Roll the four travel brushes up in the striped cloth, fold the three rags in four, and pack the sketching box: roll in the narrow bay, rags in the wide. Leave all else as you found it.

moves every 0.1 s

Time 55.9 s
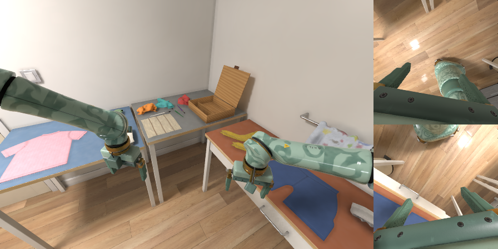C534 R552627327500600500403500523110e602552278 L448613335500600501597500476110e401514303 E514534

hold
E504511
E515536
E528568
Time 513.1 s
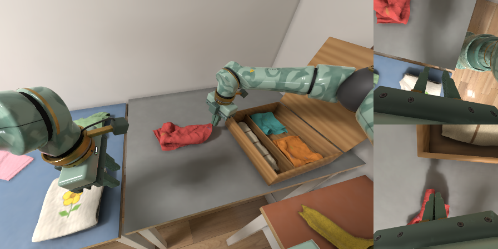C546 R528611359491599507559511420002e591542313 L456588291514598511526507404030e380538261 E486546

R502503518502496501500
R500502519502496501500
R499501518501496501500
R499500511
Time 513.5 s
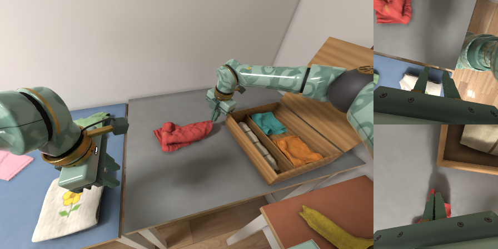C546 R529612367489599508563513423002e588543315 L456588291514598511526507404030e380538261 E486546

hold
R500499500501500500500
hold
hold
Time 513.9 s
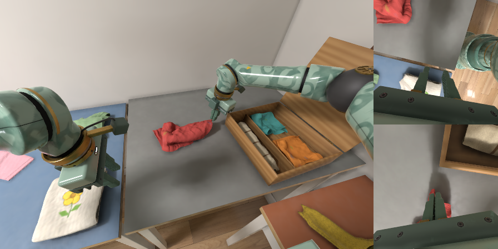C546 R528612368488599508563514423002e587543315 L456588291514598511526507404030e380538261 E486546

R496499508502501500500 L514502513500499501500
R492497517503502500500 L527504527500497502500
R491497521504502500500 L533506533500496503500
R490497520504501500500 L532507533501495503500
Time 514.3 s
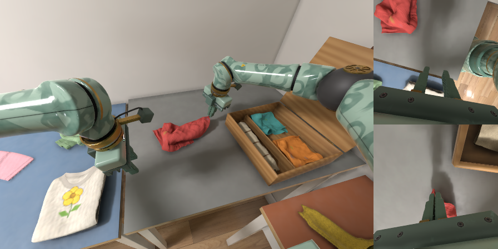C546 R525611374489599512561517422002e583544316 L467590301511599511530507405030e390538271 E486546

R489496518505501501500 L530507530501495502500
R489496518505502501500 L529507529501496502500
R489498518505502500500 L528508529501496502500
R489498517504502500500 L526509528501496502500
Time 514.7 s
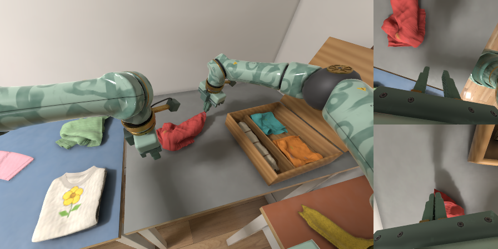C546 R521610382489598519559522422002e576544318 L478593314507599512535509407030e405538281 E486546

R488498516504502500500 L525509526501496502500
R488497515505502500500 L523510525501496501500
R488498514505502500500 L523511525501497501500
R488498514505502500500 L521512524501497501500
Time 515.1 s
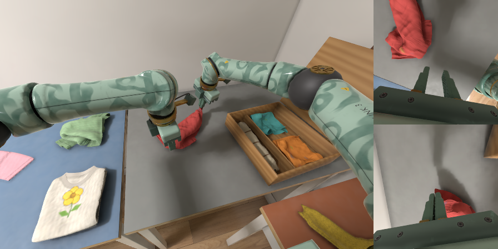C546 R516609388489596525557526422002e569545320 L488598324504599512540510409030e418540287 E486546

R487499513504502500500 L521512523501497501500
R488499511504502500500 L520513523501497501500
R492499507 L519514522500497502500
L518515520500497502500
